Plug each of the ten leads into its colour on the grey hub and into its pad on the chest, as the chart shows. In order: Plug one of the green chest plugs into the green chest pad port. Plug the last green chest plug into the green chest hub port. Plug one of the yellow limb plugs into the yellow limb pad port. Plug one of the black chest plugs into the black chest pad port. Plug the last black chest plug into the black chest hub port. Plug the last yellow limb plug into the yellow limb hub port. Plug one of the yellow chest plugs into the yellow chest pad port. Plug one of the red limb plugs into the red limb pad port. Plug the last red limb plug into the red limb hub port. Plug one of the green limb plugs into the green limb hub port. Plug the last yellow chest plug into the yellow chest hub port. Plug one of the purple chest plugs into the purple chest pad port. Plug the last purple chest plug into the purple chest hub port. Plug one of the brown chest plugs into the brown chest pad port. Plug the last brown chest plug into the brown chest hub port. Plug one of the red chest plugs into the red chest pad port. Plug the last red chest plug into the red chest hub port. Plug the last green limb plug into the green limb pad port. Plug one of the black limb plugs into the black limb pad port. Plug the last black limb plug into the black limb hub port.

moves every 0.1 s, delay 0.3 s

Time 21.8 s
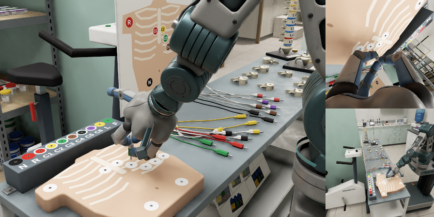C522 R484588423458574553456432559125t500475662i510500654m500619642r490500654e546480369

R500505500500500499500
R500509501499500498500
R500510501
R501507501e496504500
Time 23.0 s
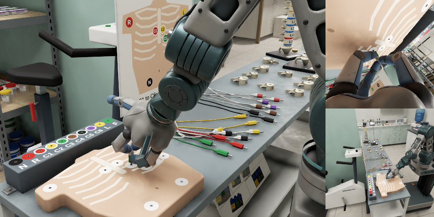C522 R484592423459575552455434560125t500475662i510500654m500619642r490500654e542482370

R498501502482499487500
R499500502482499487500
R499501502485500489500
R499505501490500493500
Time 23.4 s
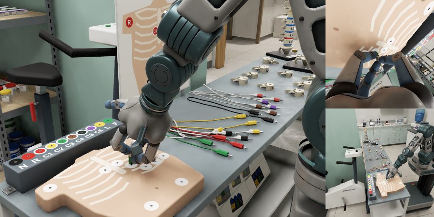C522 R483593423471588537446453570124t500476661i510500654m500619642r490500654e543481374

R499508501
R500511501
R500513500
R501511500
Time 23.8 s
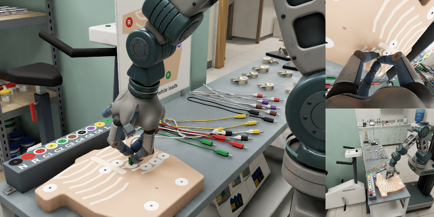C522 R483594423481595523442470576124t500476661i510500654m500619642r490500654e540482380

R501510499499500499500i492500496r508500496
R501505499
R502500498
R502499498i491500496
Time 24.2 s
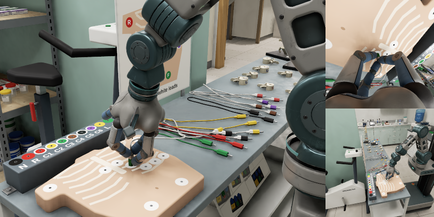C522 R483595423480595523442469576124t500476661i510500653m500619642r490500653e539482381

hold
hold
hold
Rt500491498i506500500r494500500
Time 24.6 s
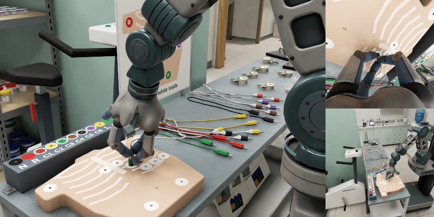C522 R483595423481596523442471576124t500476661i510500654m500619642r490500654e540482380

hold
Rt500491497i506500500r494500500
Rt500490498i506500500r493500500
Rt500488498i504500502r496500502
Rt500487499r498500502
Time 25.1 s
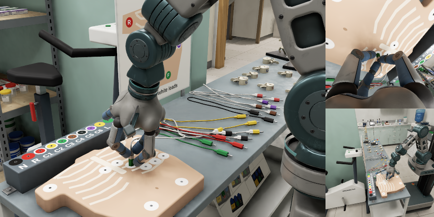C522 R484595423481596522442471576131t500469660i514500654m500619642r486500654e540482380

Ri500500502r502500502
Ri499500502r501500502
hold
hold
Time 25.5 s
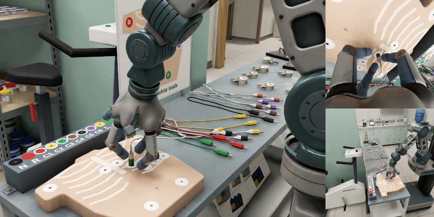C522 R484595423481596523442471576145t500455657i519500656m500619642r481500656e540482380

R500486500
R500471501
R500462504500501500500
R499463510499504499500
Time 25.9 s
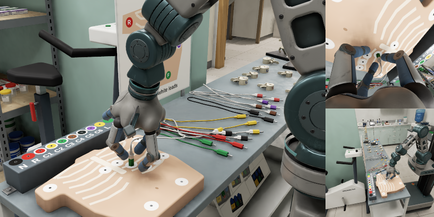C522 R484594423481596522442471576147t500453657i518500657m500619642r482500657e541482380

R497474521498512498500
R497488531496522497500
R496499537495527497500
R496502541495528498500
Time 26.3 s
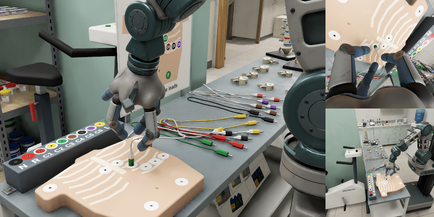C522 R483579426483596523445471579147t500453657i518500657m500619642r482500657e546479378

R497502541495527499500
R497502542495527499500
R497502542495527500500
R497503542495527500500e482518535
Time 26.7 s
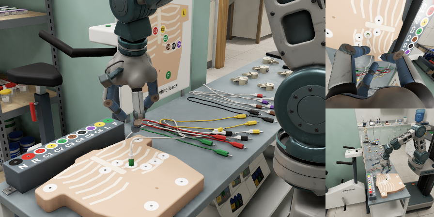C522 R482578441495598520478479595147t500453657i518500657m500619642r482500657e536484391

R497506538495526501500
R497510532495525502500
R498518524497517502500
R499524517499508501500
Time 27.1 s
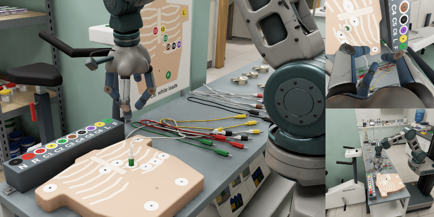C522 R481579457502599514513486598147t500453657i518500657m500619642r482500657e529489402

R499527508
R500526504500500500500
R501517501
hold
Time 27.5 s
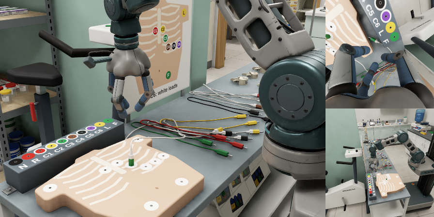C522 R479588468503600508538491592147t500453657i518500657m500619642r482500657e524497415

hold
hold
R501501502502507500500
R502502503503514499500
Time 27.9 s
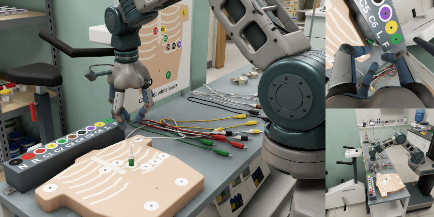C522 R479593468504600508538492592147t500453657i518500657m500619642r482500657e523498416

R503502504504519498500
R502504504504520497500
R502512502503513498500
R501520501
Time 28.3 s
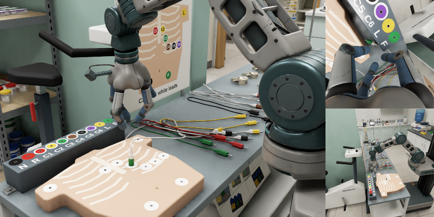C522 R480594469505599510550489586147t500453657i518500657m500619642r482500657e522499416

R501521501
R500518501500500500500
R500513500
R501508501
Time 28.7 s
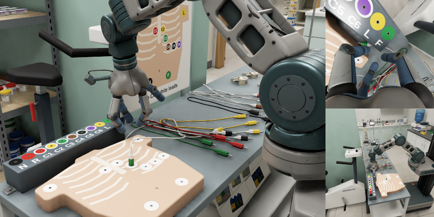C522 R481599470510599512562484577147t500453657i518500657m500619642r482500657e519502416

R504504504500499500500
R506502508501498499500
R507502510501497499500t500500501
R507502510501497499500t500501501
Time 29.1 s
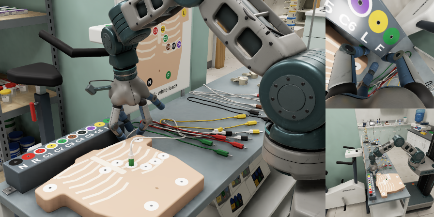C522 R481604470509599512562485577147t500453657i518500657m500619642r482500657e518504418

R508501510502498499500
R507499509502498498500
R507498509502498498500
R507499509502498498500t500499499
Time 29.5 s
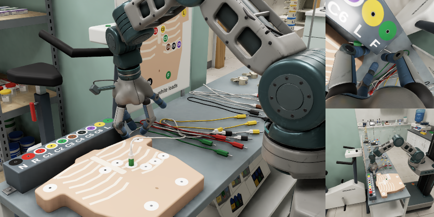C522 R484605475510599514559483579147t500453658i518500657m500619642r482500657e519504420

R508499509502498499500
R507499508502499499500
R505499505502499499500
hold
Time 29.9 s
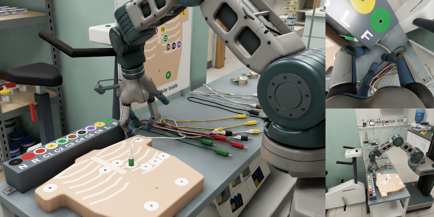C522 R487604478512598517556480580147t500453658i518500657m500619642r482500657e519504421

hold
hold
R495499493495504503500e502502501
R490499486491506507500e506501502
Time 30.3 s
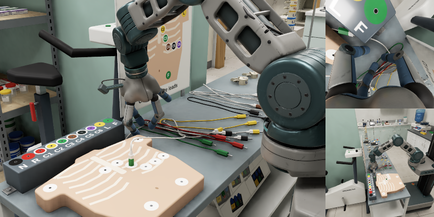C522 R488604480512597519555477580147t500452657i518500657m500619642r482500657e520504421

R487499482491505507500
R487500482493503505500
R488502484495501503500
R491505489497500503500
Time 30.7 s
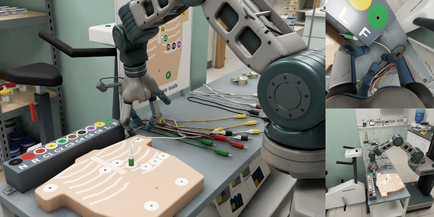C522 R486604476508599511560487579147t500452657i518500657m500619642r482500657e521504421

R495507494
R499507498
R500505500t500500501
hold
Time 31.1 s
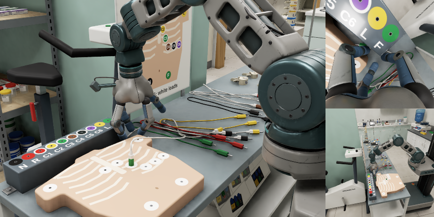C522 R481605470503600504562495578147t500452657i518500657m500619642r482500657e521504421

Rt500498502
Rt500497503
Rt500496503
Rt500495502
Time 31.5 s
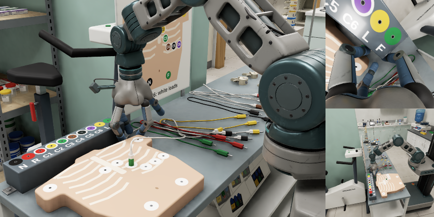C522 R481606470502600503562496579146t500454657i518500657m500619642r482500657e521504421

Rt500494501
R500505500t500494499
R500503500t500494498
R501502502t500495497
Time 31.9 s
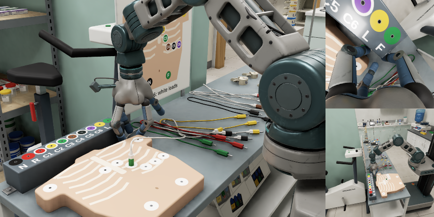C522 R481605470502600503562497578147t500453659i518500657m500619642r482500657e521504422

R502501505502500498500t500497498
R504500507t500502499
R503500507502500499500t500507501
R502500505t500508501
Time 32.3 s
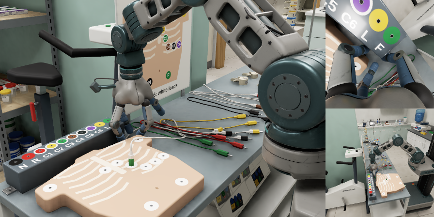C522 R481606471502600504562496578152t500448656i518500657m500619642r482500657e521505422

hold
hold
hold
hold
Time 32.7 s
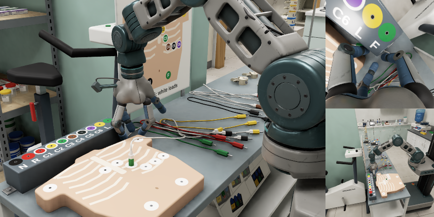C522 R482606473503600505562494578145t500454656i518500657m500619642r482500657e521505422

hold
Re500494506
Re501489511
Re502489513
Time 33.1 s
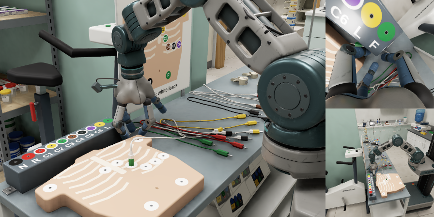C522 R482606473504600506562493578144t500456657i518500657m500619642r482500657e521505422

Re503491512
Re503492512
Re504493512
Re505494512
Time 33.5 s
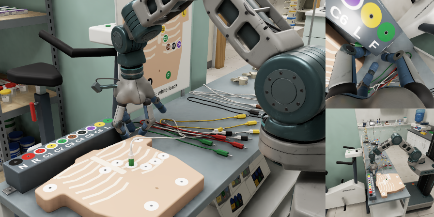C522 R482606473504600506562493578144t500456657i518500657m500619642r482500657e522500427

Re506496512
Re506497512
Re506498512
Re507499512
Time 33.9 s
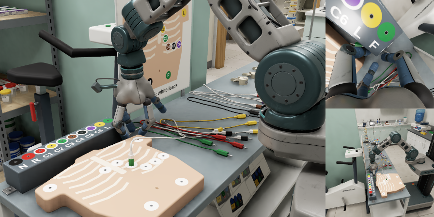C522 R482606473504600506562493578144t500456657i518500657m500619642r482500657e524498432

Re508500512
Re508501511
Re508503510
Re508504510
